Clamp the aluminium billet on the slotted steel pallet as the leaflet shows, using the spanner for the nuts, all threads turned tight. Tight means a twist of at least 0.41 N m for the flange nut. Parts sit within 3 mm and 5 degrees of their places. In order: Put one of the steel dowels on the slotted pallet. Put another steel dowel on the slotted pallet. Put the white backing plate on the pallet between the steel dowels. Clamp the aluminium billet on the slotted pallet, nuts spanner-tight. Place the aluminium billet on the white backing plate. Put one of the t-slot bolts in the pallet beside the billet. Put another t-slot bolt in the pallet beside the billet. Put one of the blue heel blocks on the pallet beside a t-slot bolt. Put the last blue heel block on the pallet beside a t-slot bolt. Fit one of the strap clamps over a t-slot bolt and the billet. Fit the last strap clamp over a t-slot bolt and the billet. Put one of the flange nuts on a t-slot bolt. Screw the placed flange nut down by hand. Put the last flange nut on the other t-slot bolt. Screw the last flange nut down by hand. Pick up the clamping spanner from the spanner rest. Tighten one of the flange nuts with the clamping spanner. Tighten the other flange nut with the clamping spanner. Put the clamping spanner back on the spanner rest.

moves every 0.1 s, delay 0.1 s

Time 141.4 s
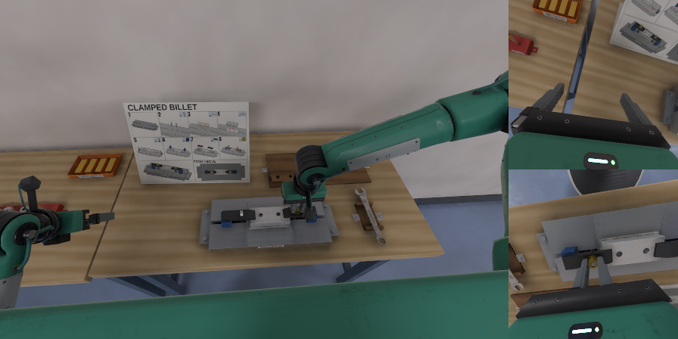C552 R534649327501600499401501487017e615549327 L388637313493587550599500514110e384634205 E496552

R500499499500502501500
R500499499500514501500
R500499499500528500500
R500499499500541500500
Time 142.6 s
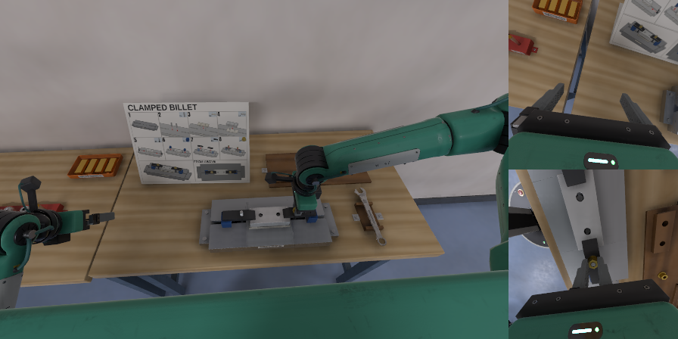C552 R534649328501600500504500600017e620559324 L388637313493587550599500514110e384634205 E496552

R500500498500554500500
R501500498500554500500e505510496
R501500499500554501500
R500500499499554500500
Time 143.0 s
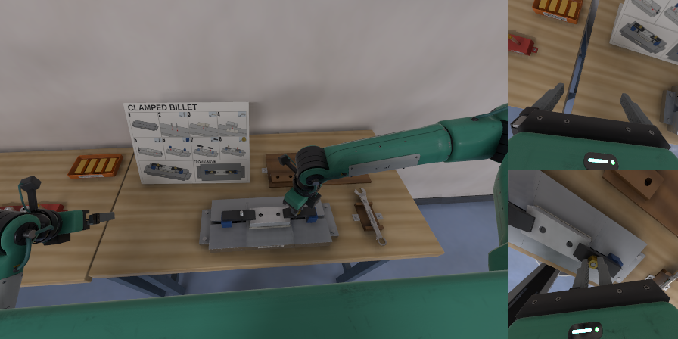C552 R534649328500600500576500564017e622564323 L388637313493587550599500514110e384634205 E496552

R500500498499554500500e503510497
R500500498500555500500
R500500499500555500500
R500500499499554500500e502509497
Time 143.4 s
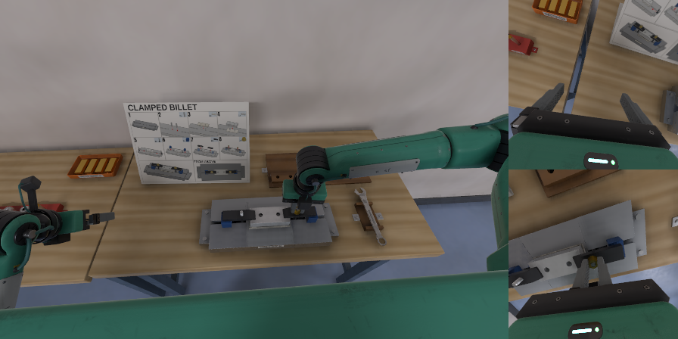C552 R534649327500600500599500486017e624568321 L388637313493587550599500514110e384634205 E496552

R501500499499552500500
R501500499500543500500
R501500499500531500500
R500500499500516500500
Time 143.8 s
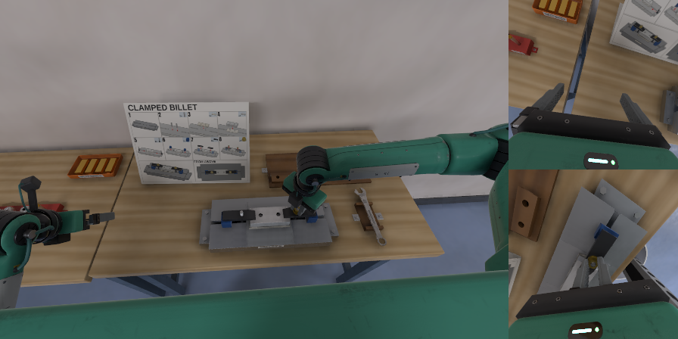C552 R534649328500600500566500425017e625573319 L388637313493587550599500514110e384634205 E496552

R500500499500505500510
R500500499500501500509
R500500499500500500500
hold
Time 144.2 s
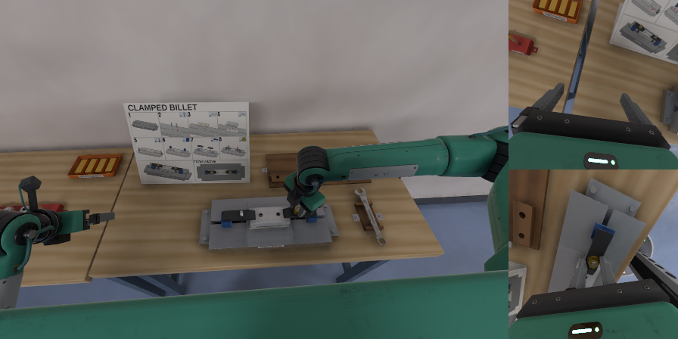C552 R534649328500600500559500419026e625574319 L388637313493587550599500514110e384634205 E496552

R501499499
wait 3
R500499499500486500500
R500499499500471499500e497492505
R500499499500459499500
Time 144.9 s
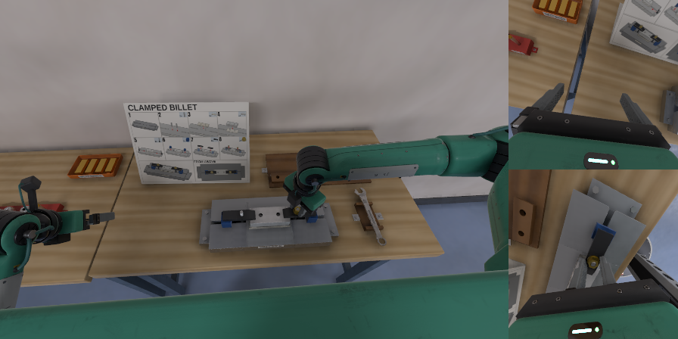C552 R534649328500600500566500425026e625574319 L388637313493587550599500514110e384634205 E496552

R500499499500450500500e497488505
R501499499500446501500
R501499499500446501500
R500499499500446500500e497488505
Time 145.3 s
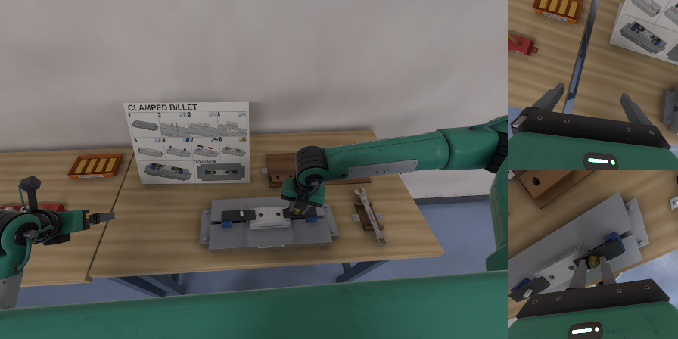C552 R534649327501600500599499487026e623569321 L388637313493587550599500514110e384634205 E496552

R500499499500446500500
R500499499500446500500e496487505
R500499499500446501500
R500499499500446501500
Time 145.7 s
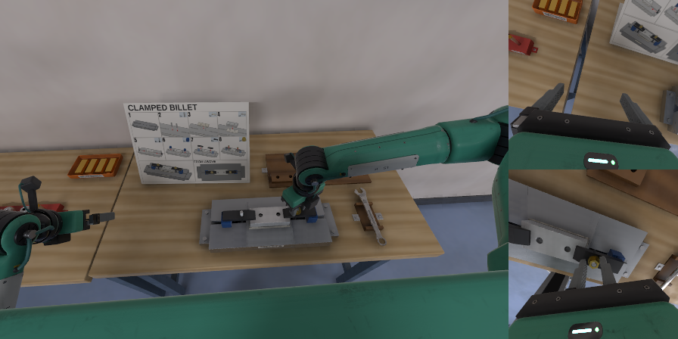C552 R534649327501600500576499564026e622564323 L388637313493587549599500514110e384634205 E496552

R501499499500446500500e496489504
R500499499500446500500
R500499499500446500500e495489504
R500499499500446501500
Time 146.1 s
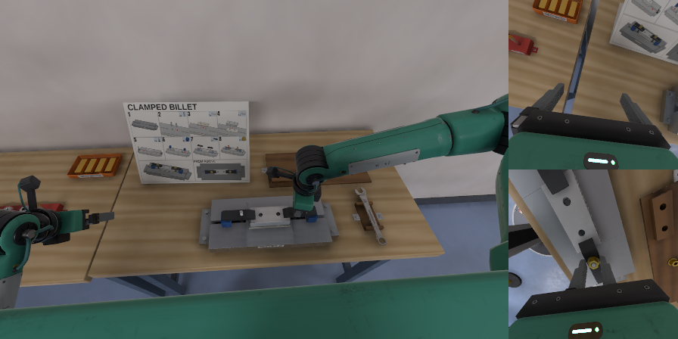C552 R534649327501600500494500600026e619558325 L388637313493587550599500514110e384634205 E496552

R501499499500446501500e495487504
R501500499500446500500
R500499500500446500500
R500499499500446500500e493488504
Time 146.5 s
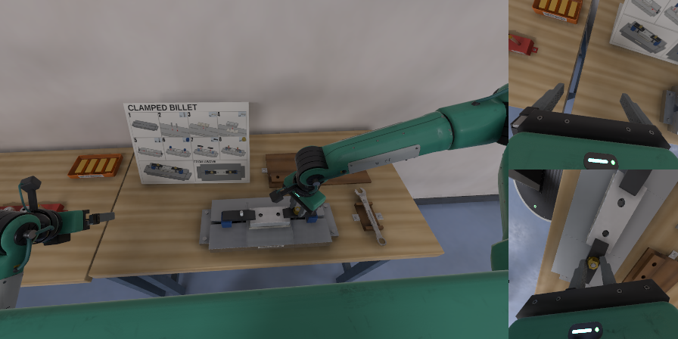C552 R534649327501600500422501563026e617553326 L388637313493587550599500514110e384634205 E496552

R501499499500448500500
R500499499500457500500
R500499499500469500487
R500499499500484500500
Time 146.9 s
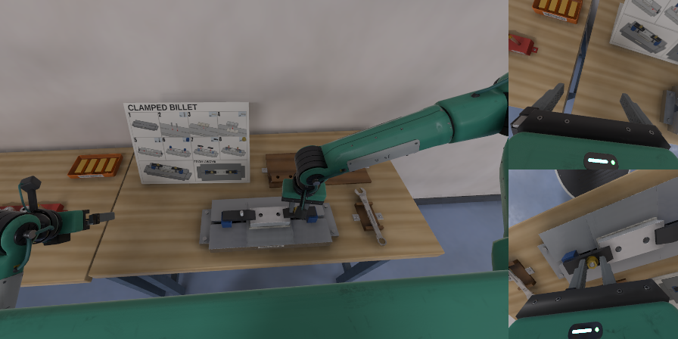C552 R534649327501600500400501502026e616550327 L388637313493587550599500514110e384634205 E496552

R500500499
hold
R500500499500502500500
R500500499500514500500
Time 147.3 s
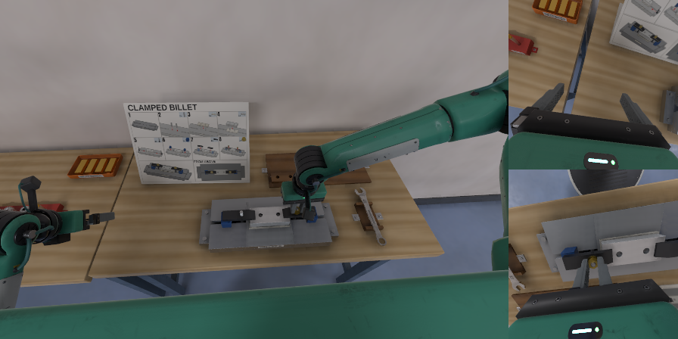C552 R534649327501600500401501488017e615549327 L388637313493587550599500514110e384634205 E496552

R500500499500528501500e501503499
R500500499500541501500
R500500499500550500500
R500500499500554500500
